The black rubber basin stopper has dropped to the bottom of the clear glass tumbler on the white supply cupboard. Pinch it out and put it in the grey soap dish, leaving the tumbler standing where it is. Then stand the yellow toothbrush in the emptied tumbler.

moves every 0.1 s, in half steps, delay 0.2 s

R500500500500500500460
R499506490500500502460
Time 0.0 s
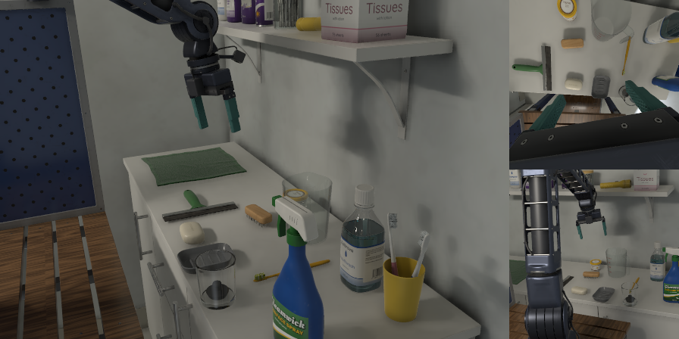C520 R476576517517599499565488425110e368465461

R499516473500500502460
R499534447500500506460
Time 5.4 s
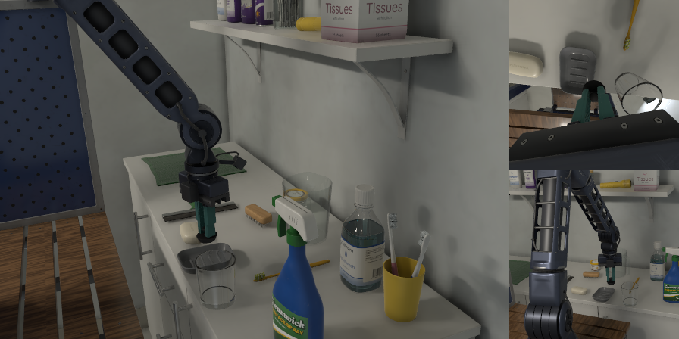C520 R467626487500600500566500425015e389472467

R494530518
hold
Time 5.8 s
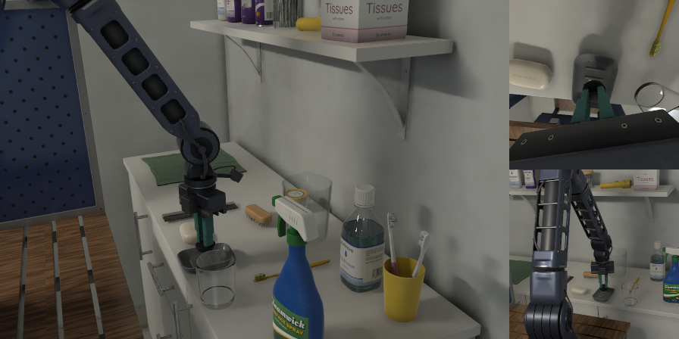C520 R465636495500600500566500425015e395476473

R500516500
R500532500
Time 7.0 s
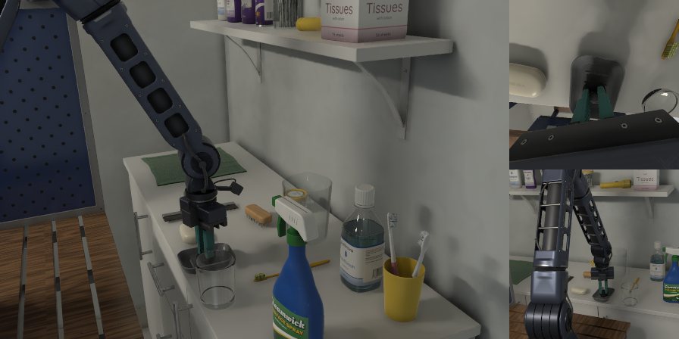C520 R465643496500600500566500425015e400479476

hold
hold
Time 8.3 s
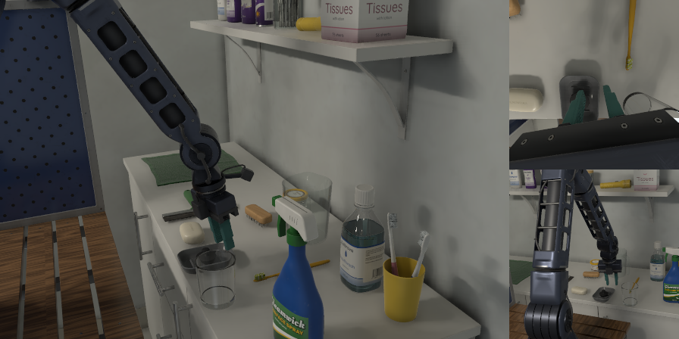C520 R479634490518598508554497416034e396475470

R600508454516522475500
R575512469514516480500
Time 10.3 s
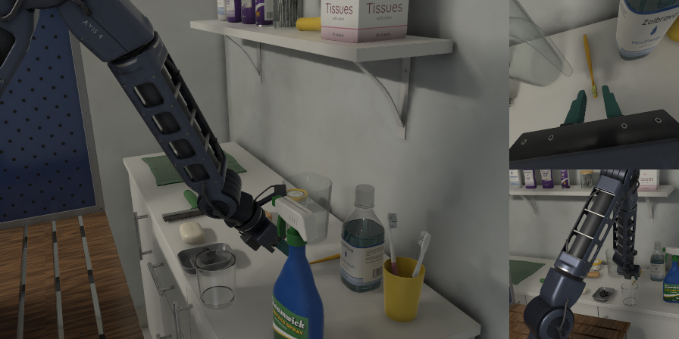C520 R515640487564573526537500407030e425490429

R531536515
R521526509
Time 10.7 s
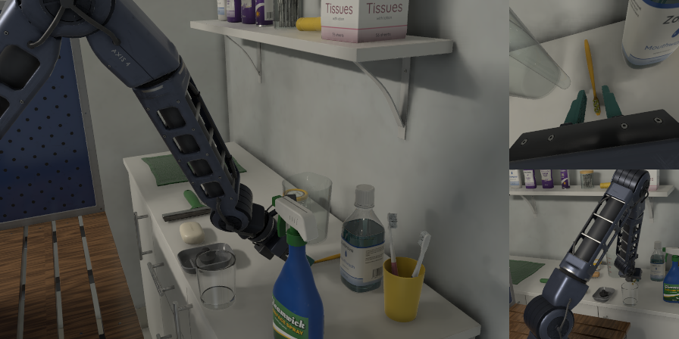C520 R522646491567569527537500407030e435499426

hold
R502500500500500500470
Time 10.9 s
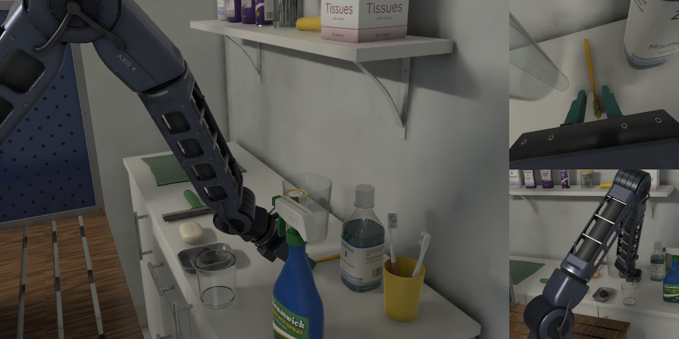C520 R523647491567569527537500407030e437501426

hold
hold
hold
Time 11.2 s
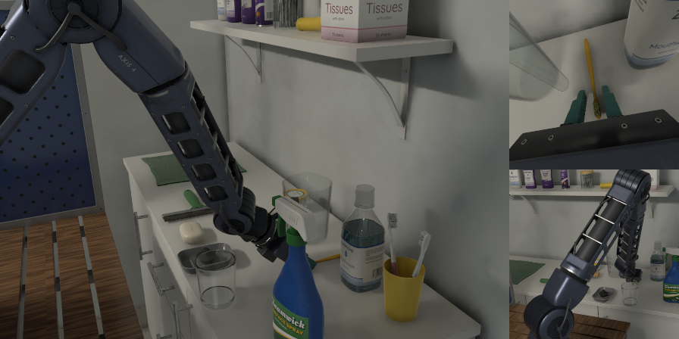C520 R523647491567569527537500407030e438501426

hold
hold
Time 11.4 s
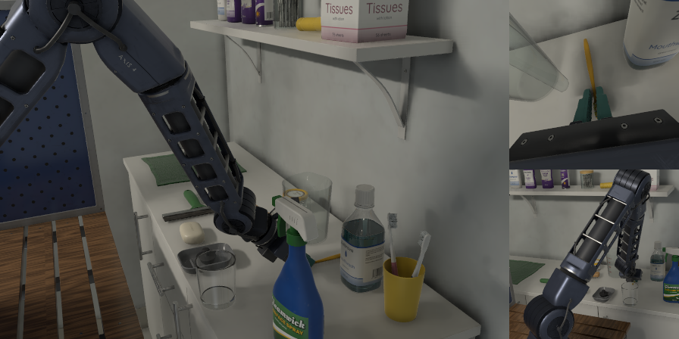C520 R523647491567569527537500407010e438501426

R495476497
R489450490498496500500
R479416474492488500500
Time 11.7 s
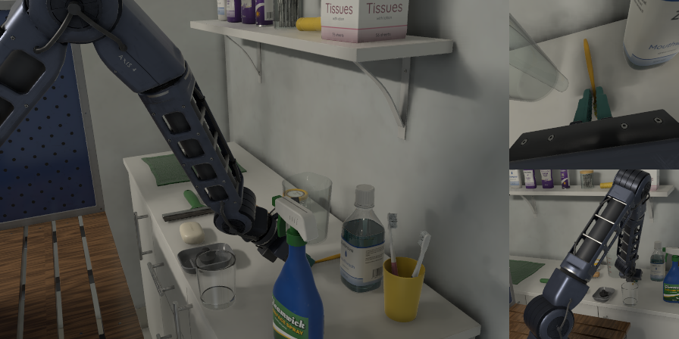C520 R523647491567569527537500407010e438501426

R469396458486480501500e397414491
R457384445481476505500e374404492
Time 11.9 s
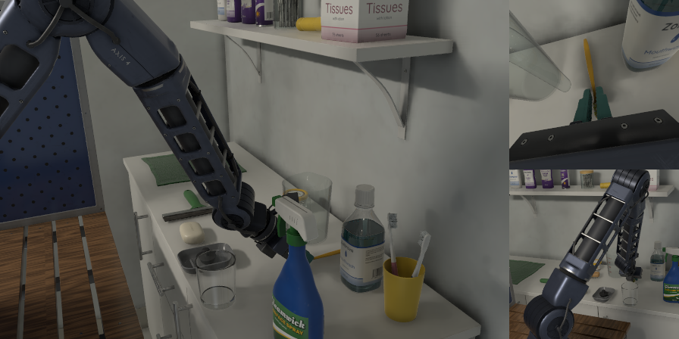C520 R522643490567569527538500408010e435499426

R449384437477474508500e363404497
R439390431474472511500e359410505
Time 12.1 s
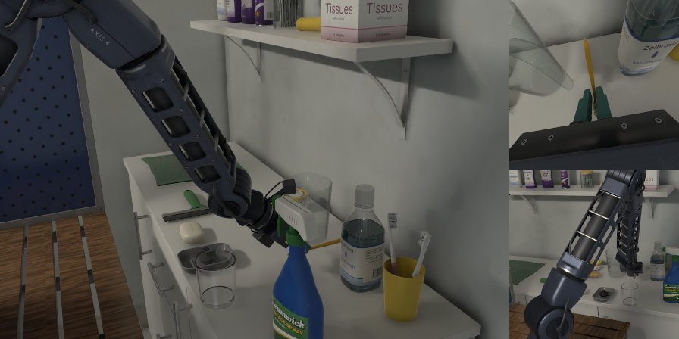C520 R519632486564571528545495411010e423489425

R428402425470470512500
R418418422467470515500
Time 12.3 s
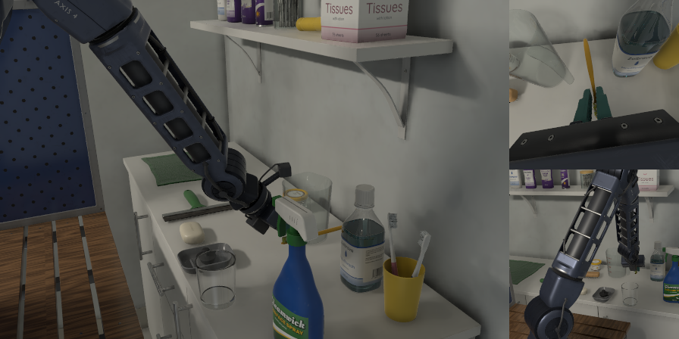C520 R514623480560575528552490415010e411481424

R414434421465470517500
R413448425464472519500
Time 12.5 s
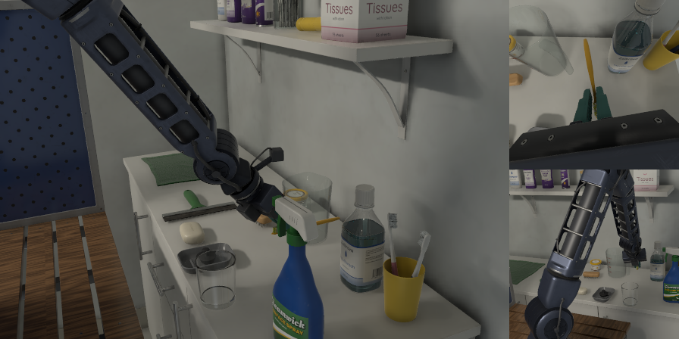C520 R508615474555579526560484421010e400475425

R414456429462472520500
R417460434462472520500
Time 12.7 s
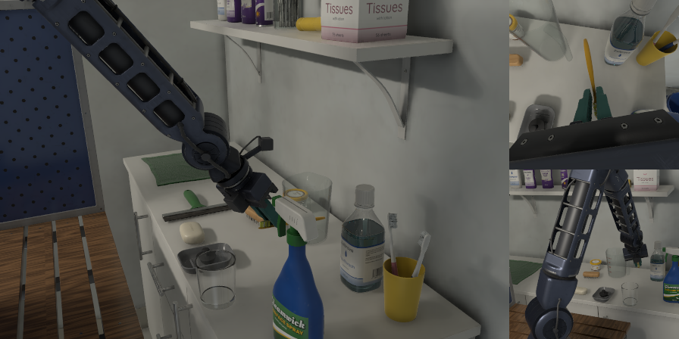C520 R503611469551583523565481426010e394472426

R420462438459472519500
R424464443459472519500
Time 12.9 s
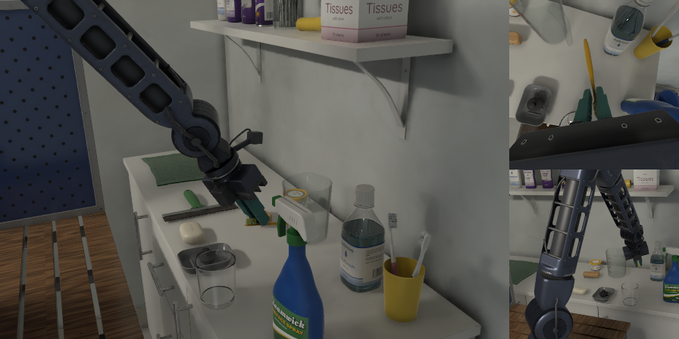C520 R496608463544588518572477434010e386469429

R423464447459474517500
R424466451458474515500
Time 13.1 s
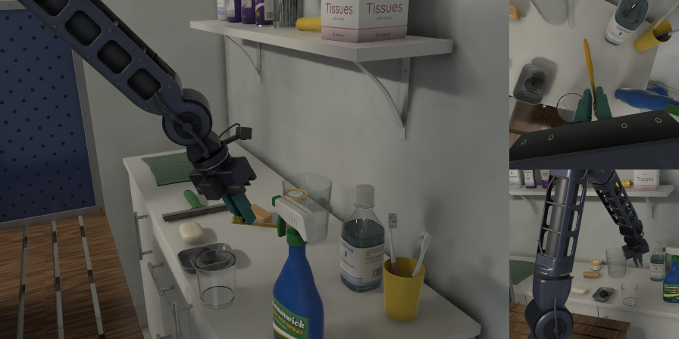C520 R487604457537592510579474445010e375465434

R422468454458474513500
R419470458457472511500
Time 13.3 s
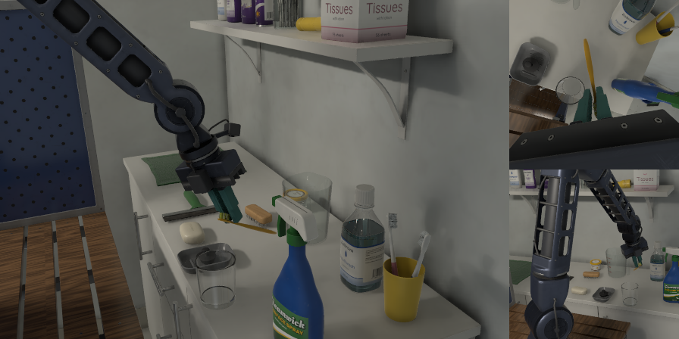C520 R483602454534594504583472452010e372464436

R418472463458474506500
R422476468462476503500
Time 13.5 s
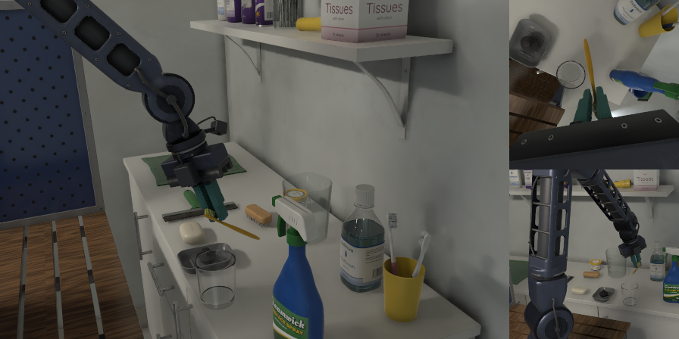C520 R476599450530595495587470462010e365463438

R430482474465478501500
R446488483473484501500
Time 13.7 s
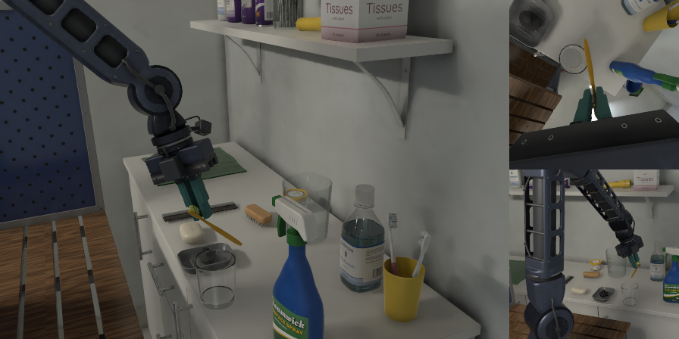C520 R470597447530595486590468472010e358462441

R462492489481488499500
R480496495
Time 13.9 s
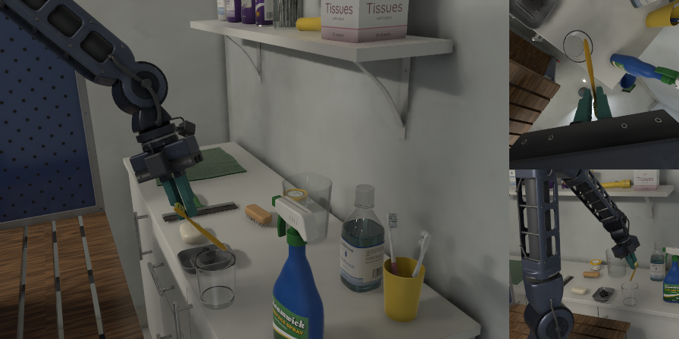C520 R464595445531593479592465481010e352461443

hold
hold
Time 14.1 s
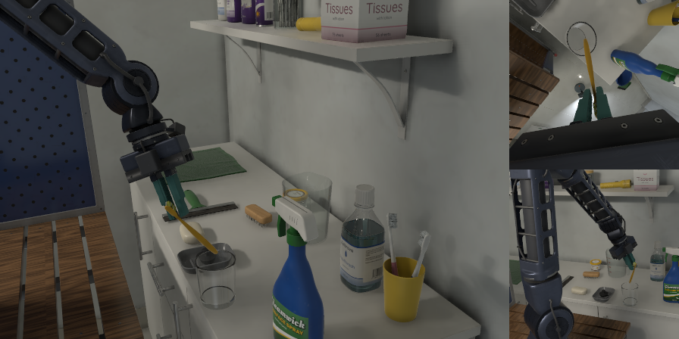C520 R461595444532592475592464486010e348461444

hold
R505518503
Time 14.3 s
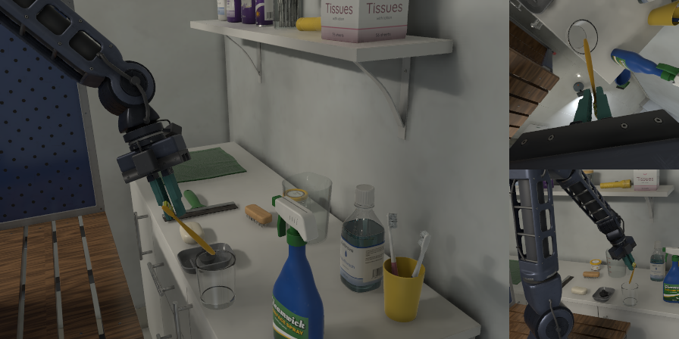C520 R460595444532591474592464487010e346461444

R510538508499502502500
R514564515
R518576520
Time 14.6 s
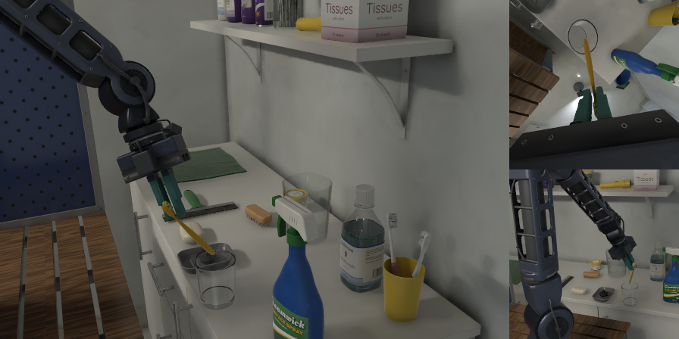C520 R460595444532591474592464487010e347461444

R516582523
R518578522
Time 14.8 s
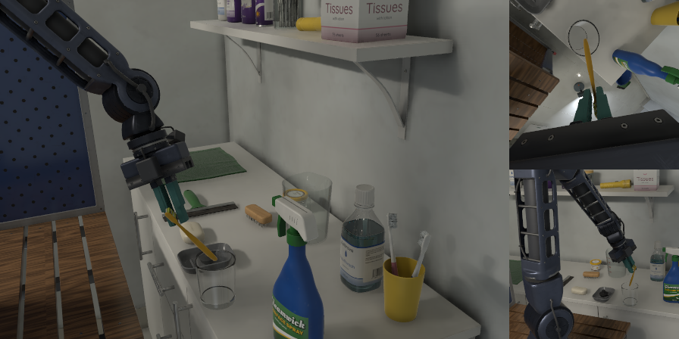C520 R461600445531591474593465486010e352461443

R513564519
R510550514
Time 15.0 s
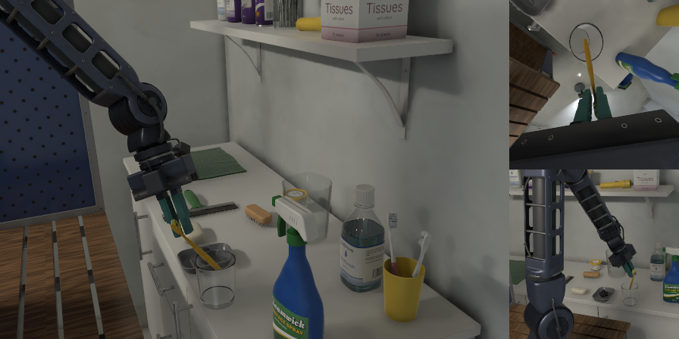C520 R463606447531591473593465486010e361462441

R507536511
R506526507
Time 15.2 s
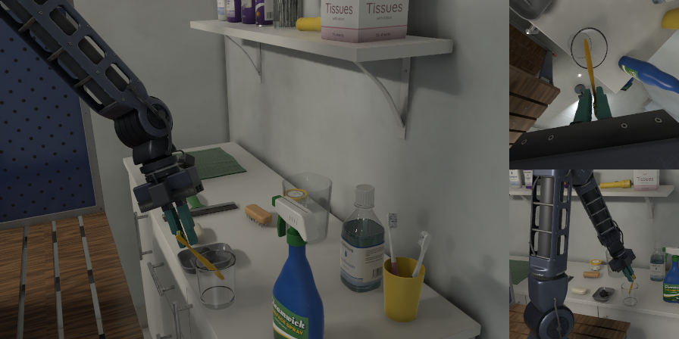C520 R464612449531591473593465486010e368464440

R503516505
hold
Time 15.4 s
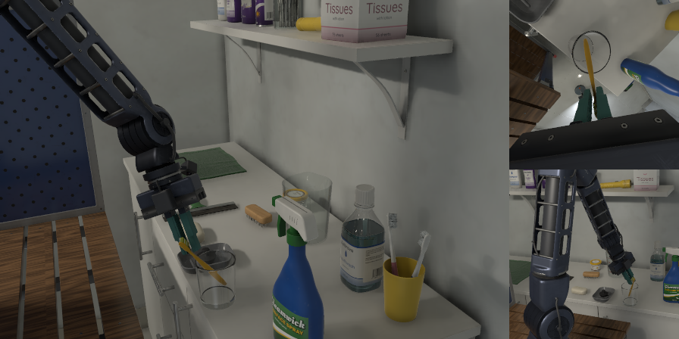C520 R465616450531591474593465486010e373464440

hold
hold
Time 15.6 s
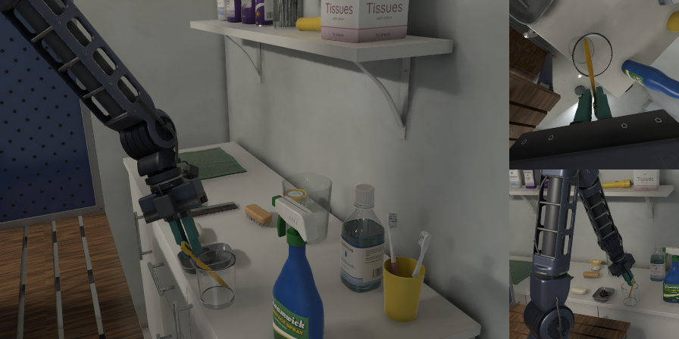C520 R465618450531591474593465486010e375465439

R500500500500498500526
hold
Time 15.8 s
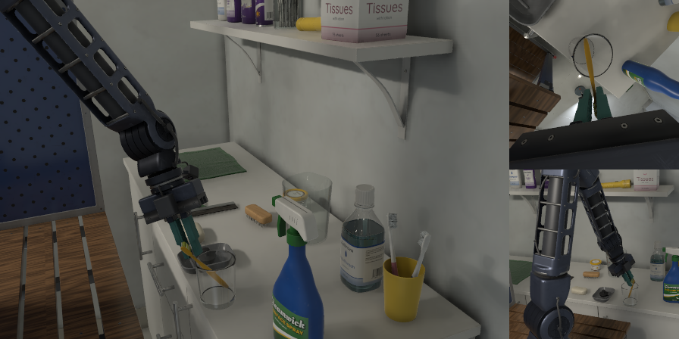C520 R465618450531591474593465486010e375465439

hold
R500500500500500500500
hold
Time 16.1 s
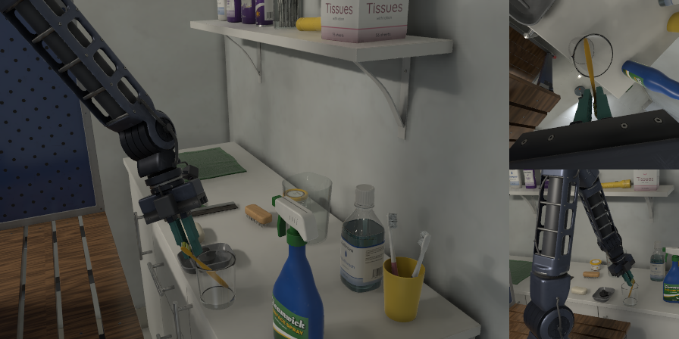C520 R465618450531591474593465487010e375465439

hold
R498498500
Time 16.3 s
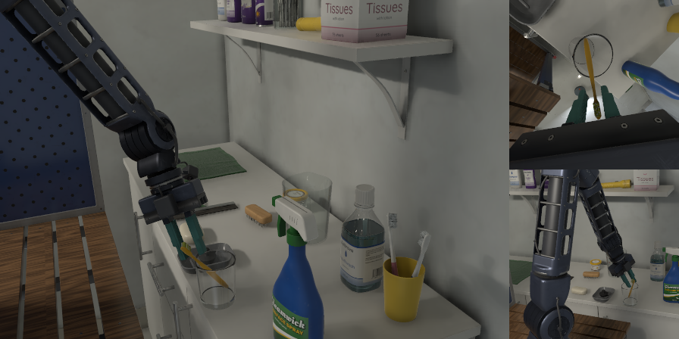C520 R465618450531591474593465487036e375465439

R495482505
R488462509
R478432518
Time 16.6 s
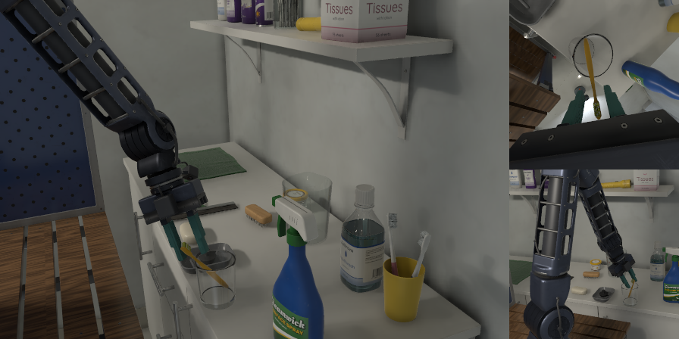C520 R465618450531591474593465487036e375465439

R466410521500500500540
R458392521500500500540
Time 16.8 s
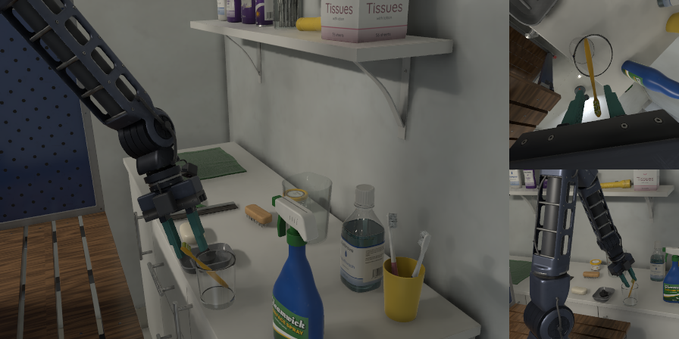C520 R465616451531591474593465487036e372464440

R453384518500500500540
R454390514500500500540
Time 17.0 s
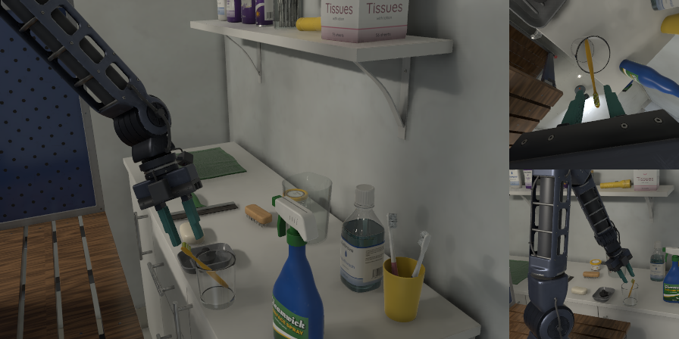C520 R462609453531591474593464487036e364463441

R457402511500500500540
R468428506500500502531
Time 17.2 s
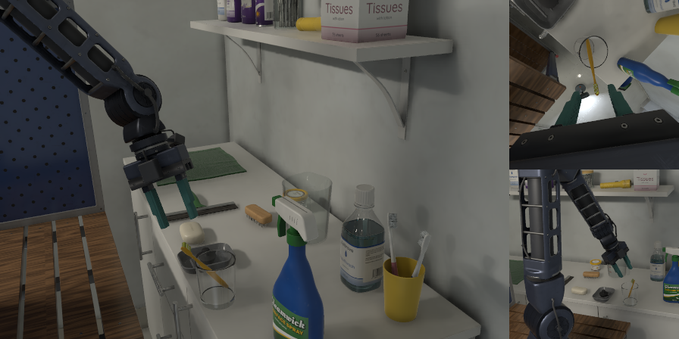C520 R459600454531591474592464487061e351461444

R478450503
hold
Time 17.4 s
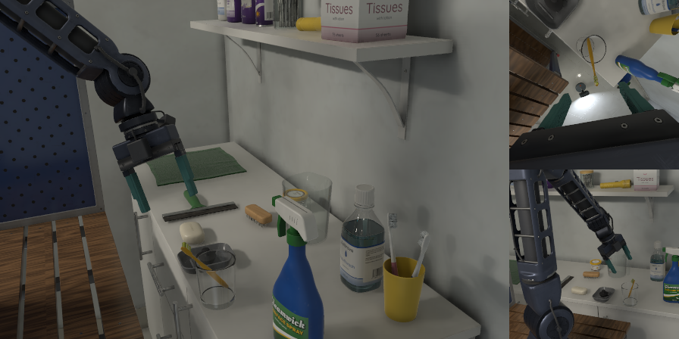C520 R455591455532591474592464487099e340461447

hold
hold
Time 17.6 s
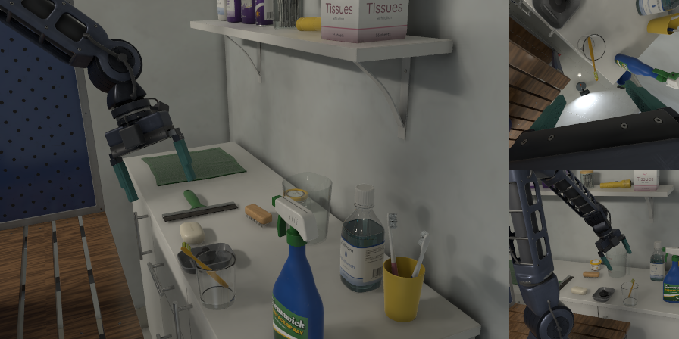C520 R452586456531591474593465487110e332462448

R500498500
hold
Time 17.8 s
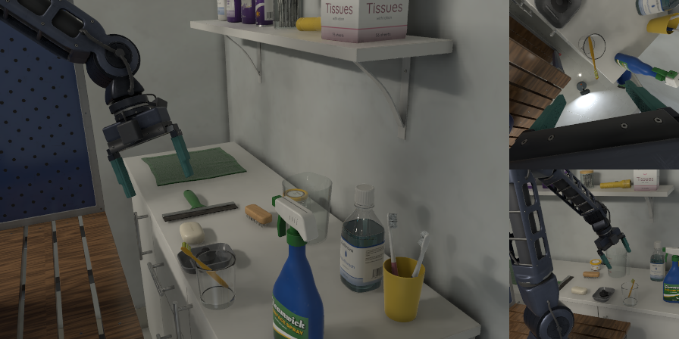C520 R452585456531592474593465487110e332462448

hold
hold
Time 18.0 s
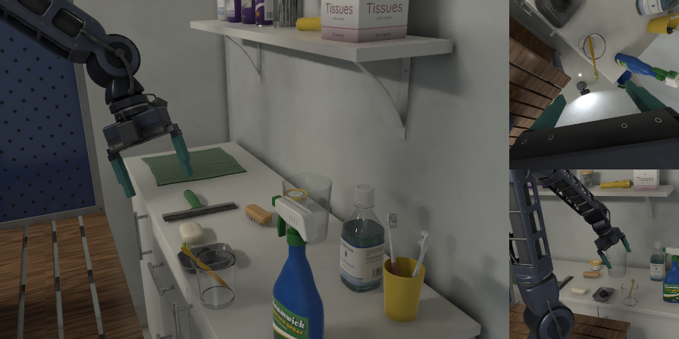C520 R452585456531592474593465487110e332462448

hold
hold
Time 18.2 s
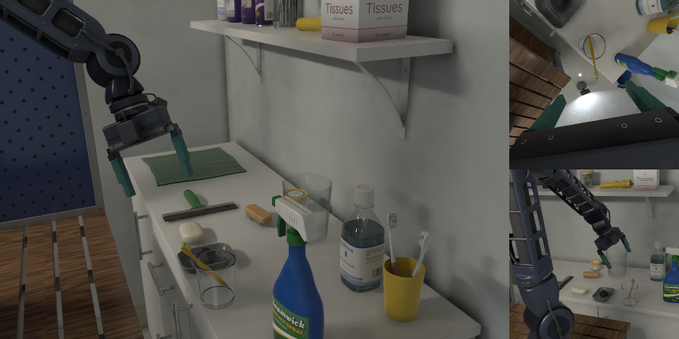C520 R452585456531592474593465487110e332462448

hold
hold
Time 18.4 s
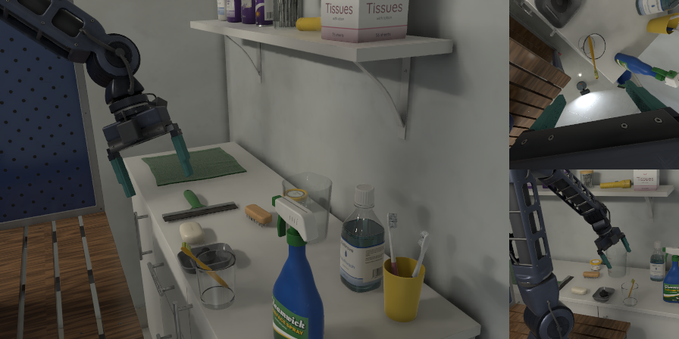C520 R452585456531592474593465487110e332462448

hold
hold
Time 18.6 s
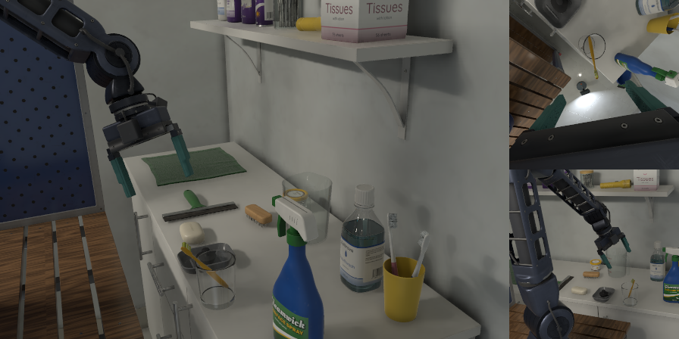C520 R452585456531592474593465487110e332462448

done
